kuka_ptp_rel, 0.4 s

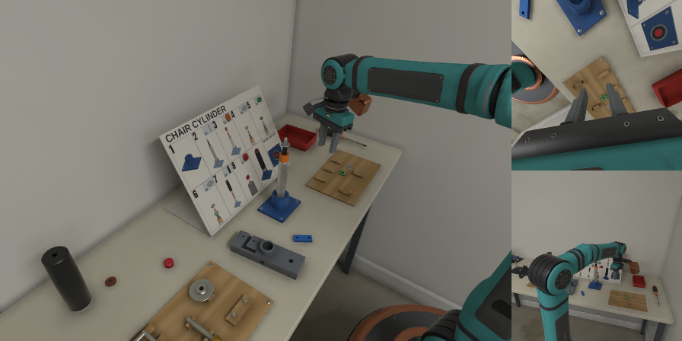R joints 4 -5 107 0 78 89, 596 -39 941, 0 1 -100, 100 -5 0, 35. Base. Camera 94 648 1455, 62 -51 -60, -62 -79 3

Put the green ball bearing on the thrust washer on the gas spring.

PTP_REL {A1 6.97, A2 2.14, A3 4.14, A4 0.02, A5 -6.28, A6 -6.98}
